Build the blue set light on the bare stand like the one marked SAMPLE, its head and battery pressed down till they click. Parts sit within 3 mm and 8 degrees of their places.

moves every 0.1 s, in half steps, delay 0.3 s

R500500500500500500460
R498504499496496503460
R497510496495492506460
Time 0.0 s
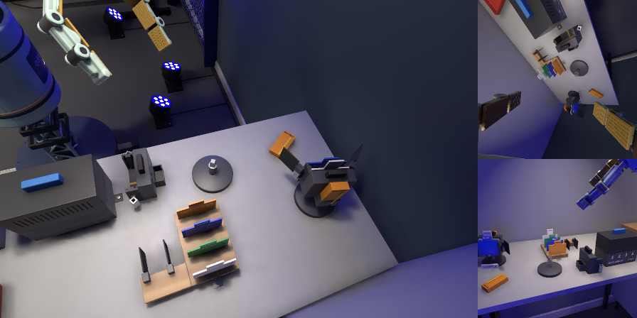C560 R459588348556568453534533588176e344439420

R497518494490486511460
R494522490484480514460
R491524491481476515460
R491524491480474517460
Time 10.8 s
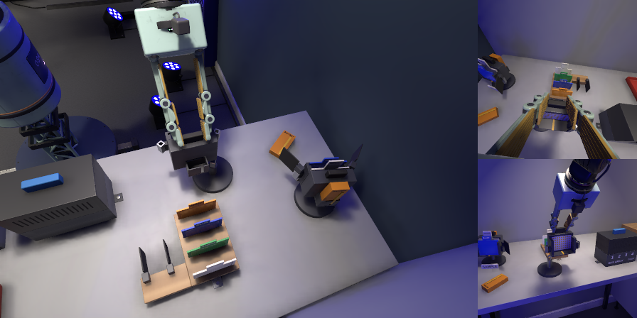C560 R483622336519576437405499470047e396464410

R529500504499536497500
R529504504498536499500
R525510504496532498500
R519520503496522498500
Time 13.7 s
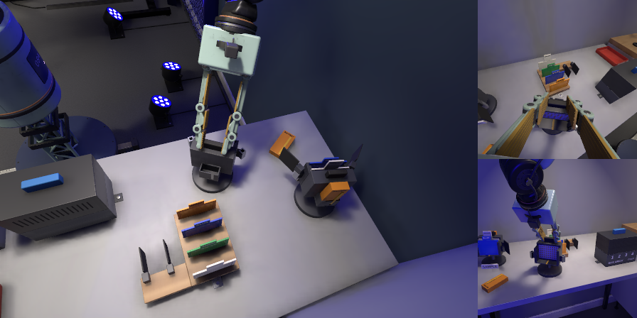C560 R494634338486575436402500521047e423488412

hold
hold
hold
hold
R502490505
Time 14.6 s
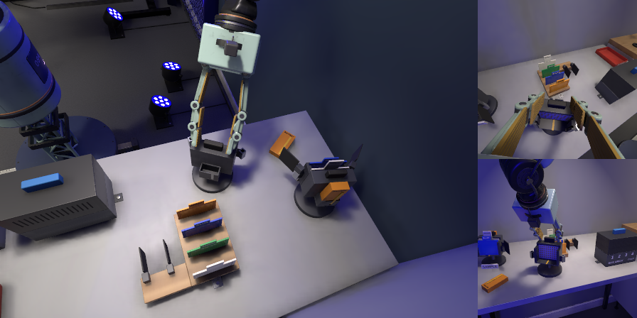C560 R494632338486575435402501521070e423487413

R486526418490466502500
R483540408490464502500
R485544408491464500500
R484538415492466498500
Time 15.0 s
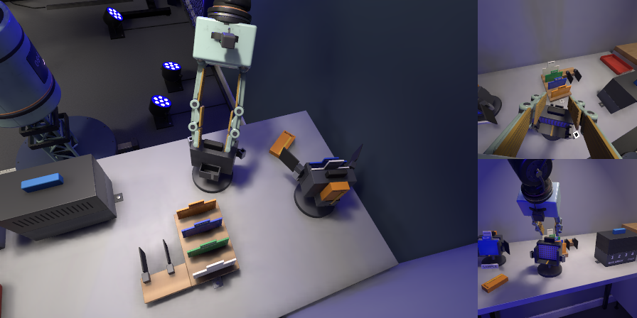C560 R494628335491573433401501513058e418483411

R484536422493470496500
R486536427493472496500
R489530440493476496500
R490522454495482497500
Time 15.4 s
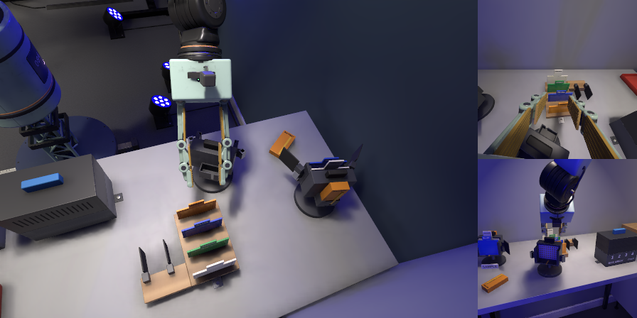C560 R491635316508569428401499488058e416483399

R494512477498488499500
hold
hold
hold
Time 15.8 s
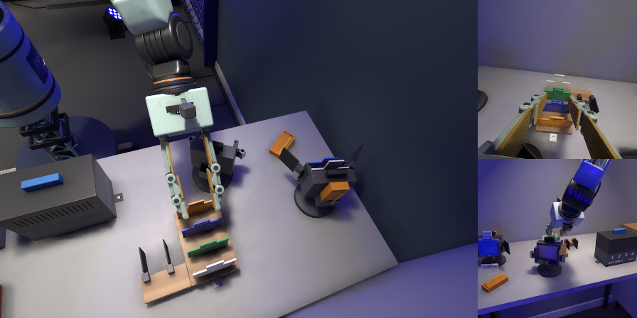C560 R488642302523565428405500470058e413486388

hold
hold
R503512490
R507526483
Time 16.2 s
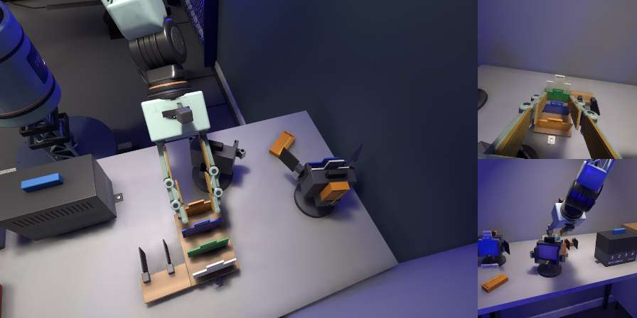C560 R487643300526565428406500466058e413486387

R506534480
R507526483498500499500
R503514490
hold
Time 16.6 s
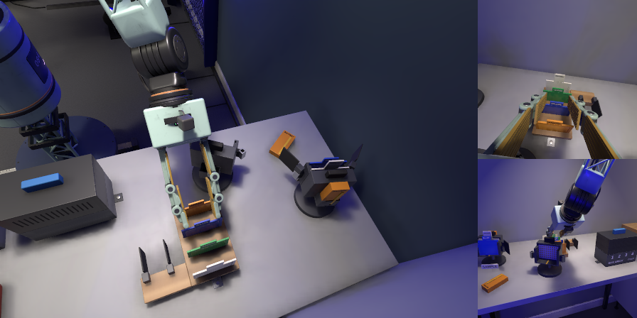C560 R488647298525565428406500466058e414488385

hold
R502500501500500500474
hold
hold
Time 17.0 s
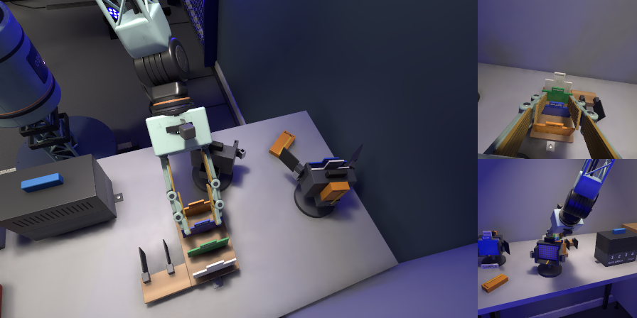C560 R489650296526564428406500466058e416492383

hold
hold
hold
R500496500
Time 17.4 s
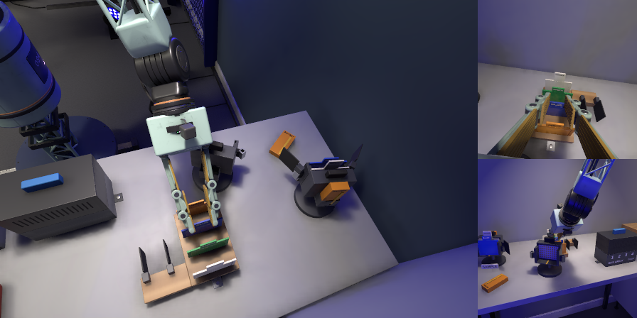C560 R489650296526564428406500466037e417492383

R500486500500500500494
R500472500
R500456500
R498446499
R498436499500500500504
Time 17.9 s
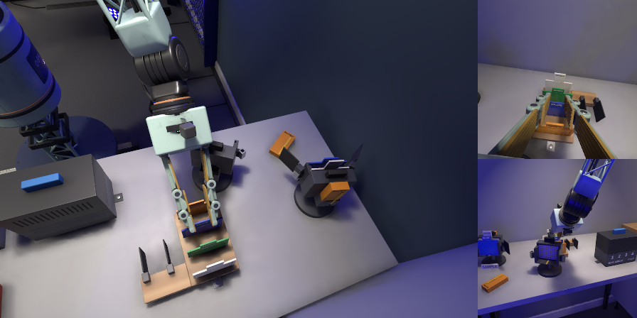C560 R489649296526564428406500466037e416491383

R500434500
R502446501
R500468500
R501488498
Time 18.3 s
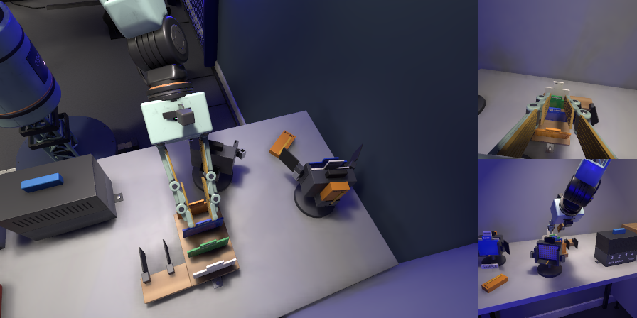C560 R489639296526564428406500466037e410484386

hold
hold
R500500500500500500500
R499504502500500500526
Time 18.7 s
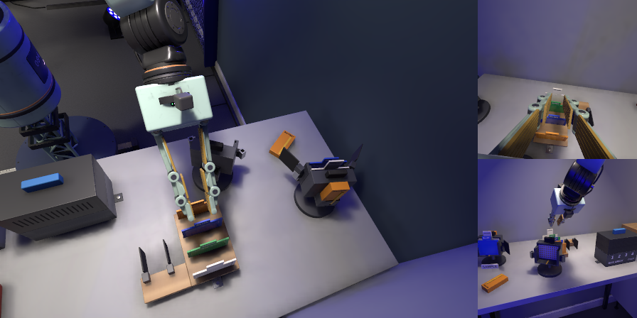C560 R489629296526564428406500466032e406479388

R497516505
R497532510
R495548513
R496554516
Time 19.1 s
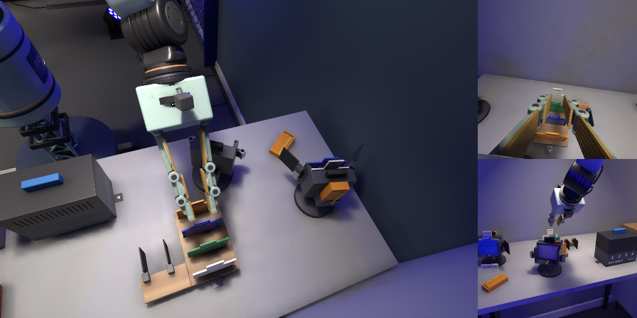C560 R489630296526564428406500466032e406479388

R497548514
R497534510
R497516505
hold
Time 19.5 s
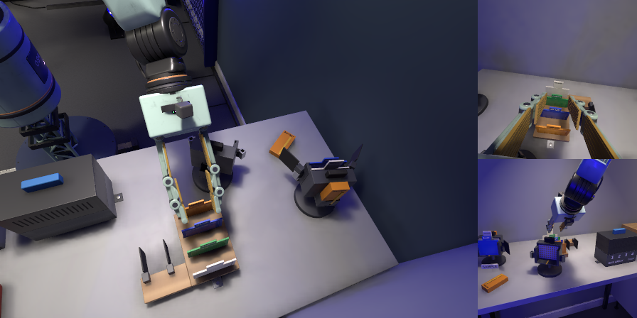C560 R488639299526564428406500466058e411484387

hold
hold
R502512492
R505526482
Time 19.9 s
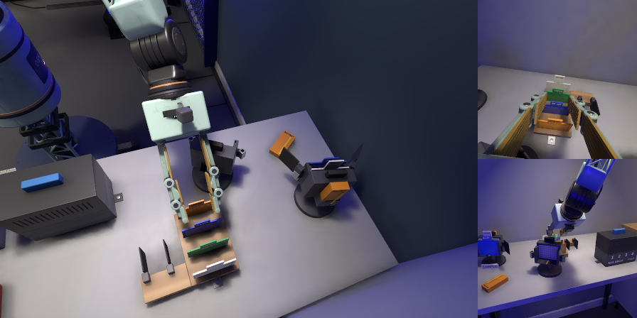C560 R488643300526564428406500466058e413486387

R507532479
R507526483501498498500
R503514490
hold
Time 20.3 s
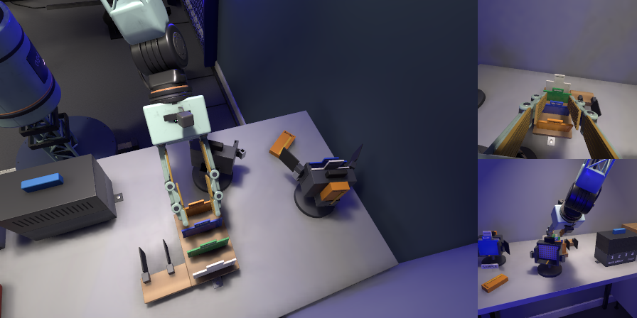C560 R488646298525565428406500466058e415489385

R499500502500500500500
R499500502500500500472
hold
hold
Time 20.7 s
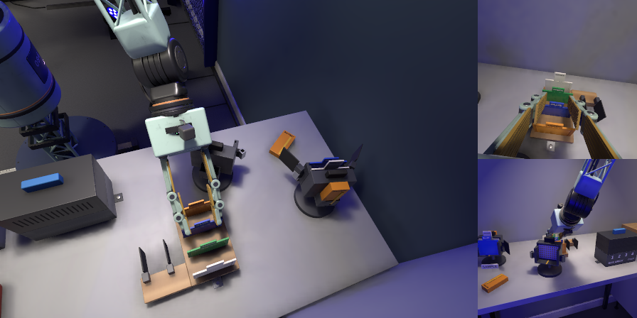C560 R489650296526565428406500466058e416492382

hold
hold
hold
R500498500
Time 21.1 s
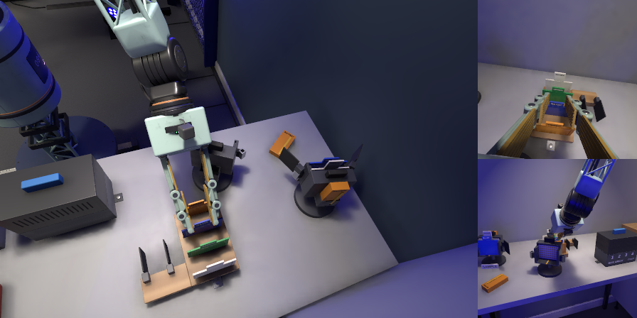C560 R489650296526565428406501466037e416492382

R500486500500500500490
R500472500
R500456500
R501446498
R500436500
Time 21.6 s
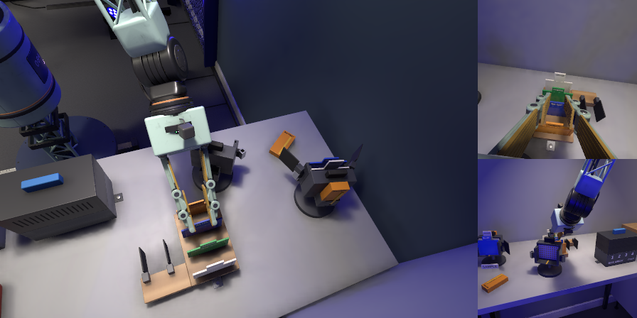C560 R489649296526565428406500466037e415491383

R500434500
R500444500
R501462498
R501482498
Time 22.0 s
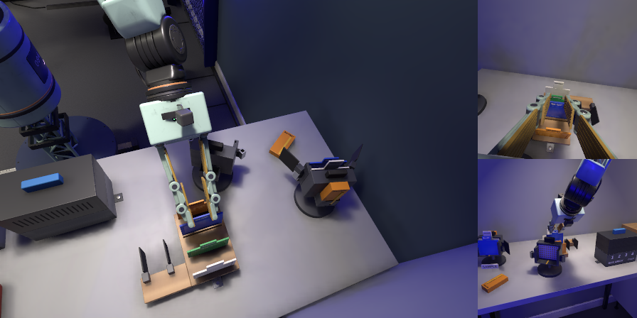C560 R489637296527565429406501466037e409483386

hold
hold
hold
R502482501
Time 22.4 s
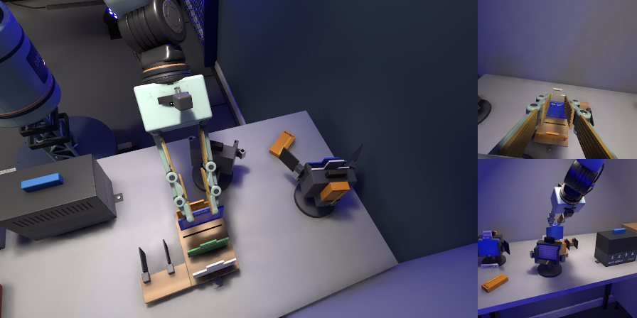C560 R489629296526565429406501466037e405478388

R501462503
R500438509502504501500
R502422517502506501500
R506418539500512500500
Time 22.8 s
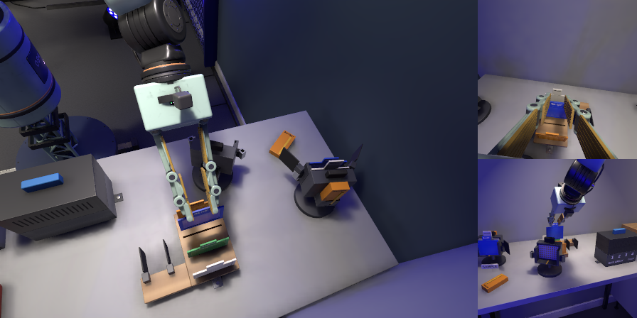C560 R489628296526565428406500466037e404478388

R508426558499518502500
R512444576497524501500
R513464588499528502500
R514480595499530502500
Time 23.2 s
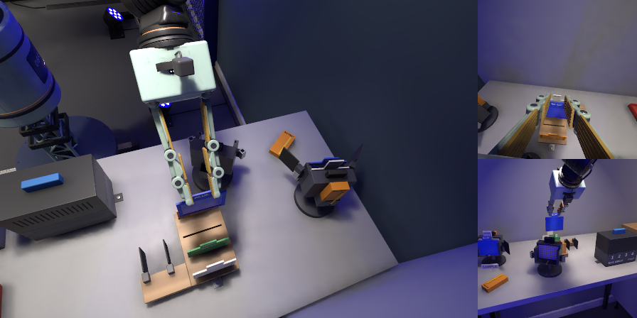C560 R489612300524565428405501470037e398469395

R514492598499530502500
R516500599499530502500
R515506600499532502500
R514512598499532502500
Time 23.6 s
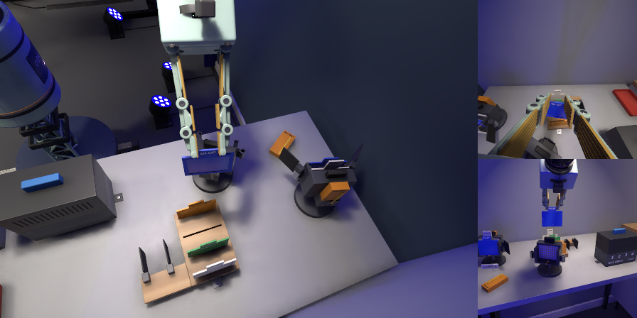C560 R492602318510565425401501488037e401468409

R513520592499530502500
R509540570499522502500
R506562539499514502500
R502562513
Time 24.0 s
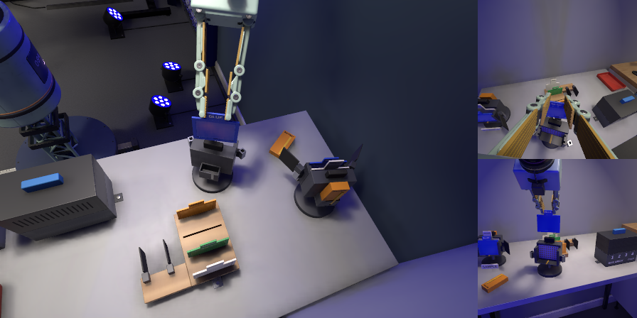C560 R495602337495565424400501507037e411474420

R500548500
R497524496
hold
hold
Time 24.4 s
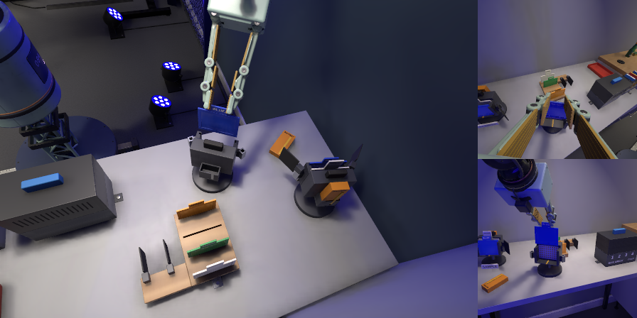C560 R497613350483564425402500522037e421483425

hold
R500504500
R501508503
R502510501
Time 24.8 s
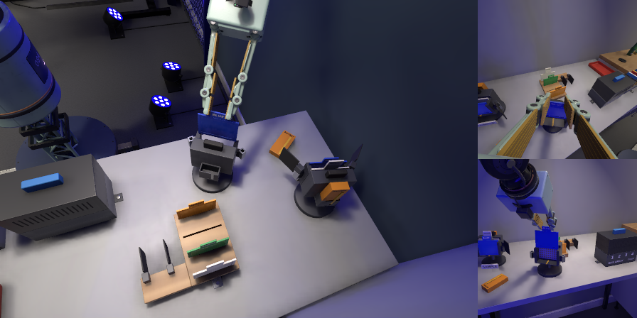C560 R497616350484565425402500521037e422484424

R500508500
hold
hold
R500500500
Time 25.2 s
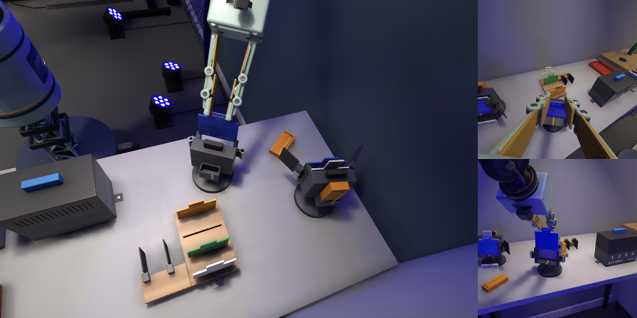C560 R497618350484565425402500521037e423485424

hold
R500504500
R500520500
R500538500
R500554500
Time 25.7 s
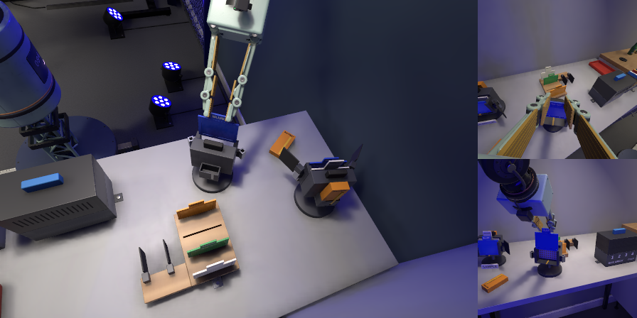C560 R497618350484565425402500521037e423485424

R500560500
R502552501
R500540500
R500522500
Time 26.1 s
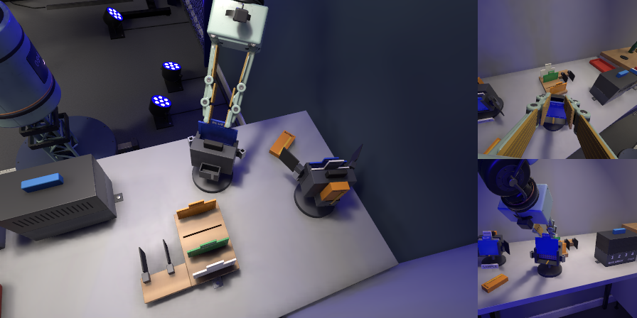C560 R497626350483564425402500522037e427489424

hold
hold
hold
R500500500500500500519
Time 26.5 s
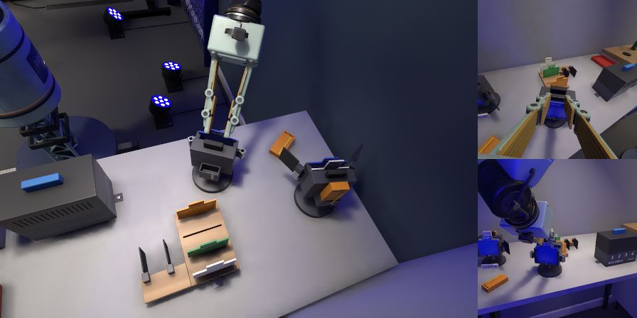C560 R497634350483564425402500521037e431494423

hold
hold
hold
hold
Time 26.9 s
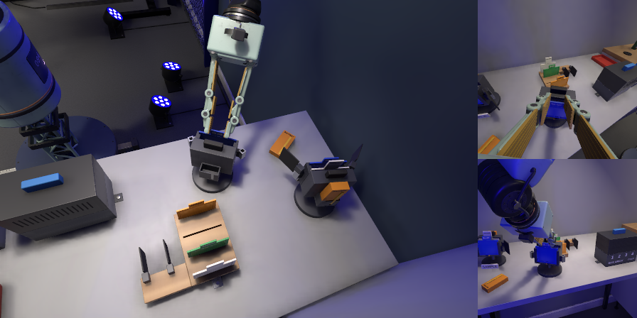C560 R497635350484565425402500521037e430494423

hold
R501492507
R502476517
R504454518
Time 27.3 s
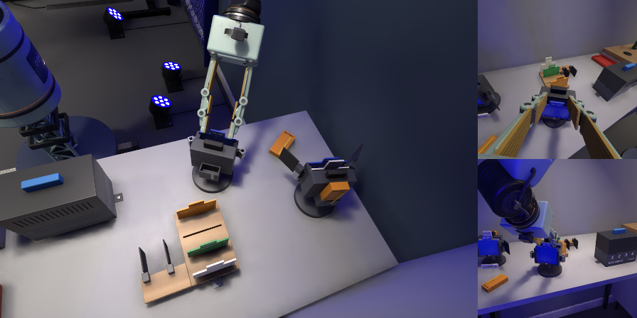C560 R497635350484565425402500521056e430494423

R506434510500498500500
R503440477500492500500
R499466432500484500500
R497490397500480500500
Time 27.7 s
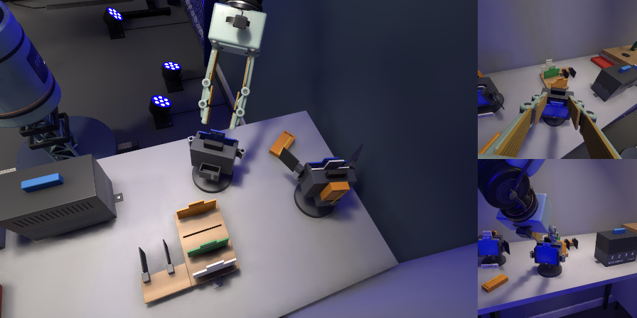C560 R498628353484565425402500521056e428491425

R497498388500478500500
R497496393498476499503
R497500393498476499500
R497502393498476499500
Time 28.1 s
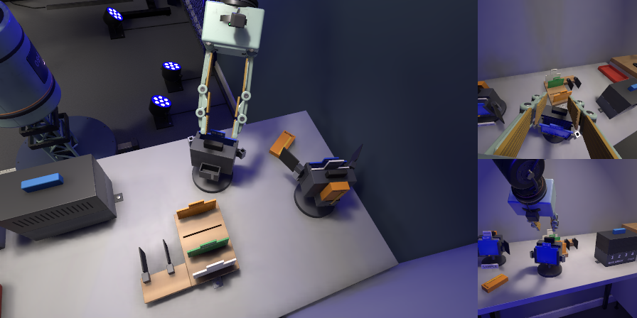C560 R498621340491565424401500511056e421484419

R498500391498476499500
R497502393499476497500
R497506393499476497500
R497514393498476499500
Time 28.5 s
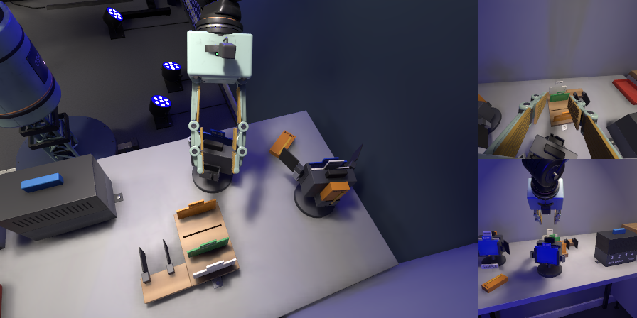C560 R497621314505564424400499493059e415481406

R496526394498476499500
R498544409499480497500
R497566428499484497500
R500572453499488497500
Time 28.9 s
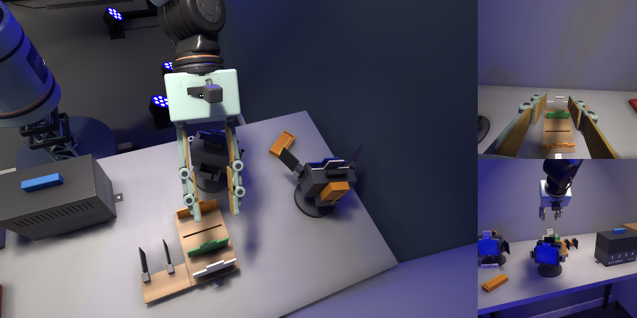C560 R497622293516564425402499478059e410481391

R499562477
R500540496
R501520503498498499500
hold
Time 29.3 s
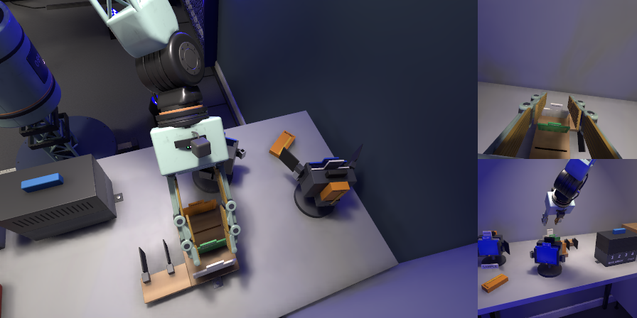C560 R496634277525565428405500467059e410489377

hold
hold
R502512492
R506524485
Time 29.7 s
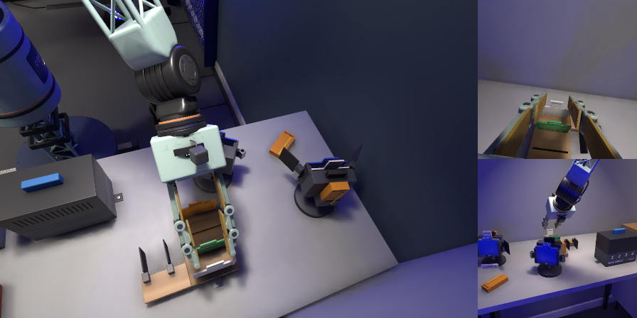C560 R496639277526564427406500466059e412492375

R508532480
R505528482
R503518490
R500506496
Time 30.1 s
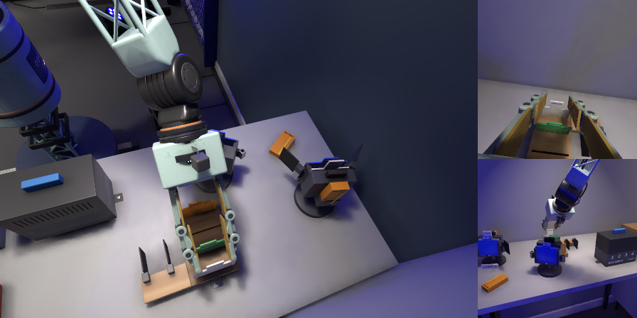C560 R497643274526564428406500466059e413494374

R500498500
R500500500500500500471
hold
hold
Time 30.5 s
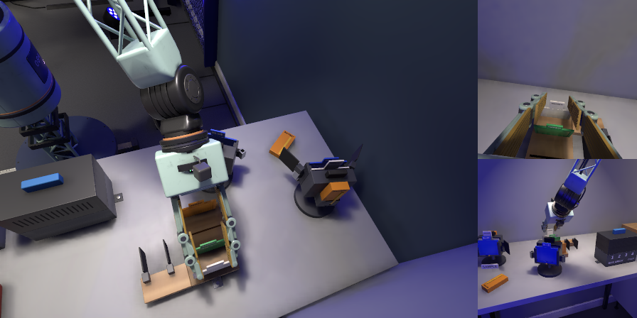C560 R497646273526564427406500466059e415498371

hold
hold
hold
R500498500
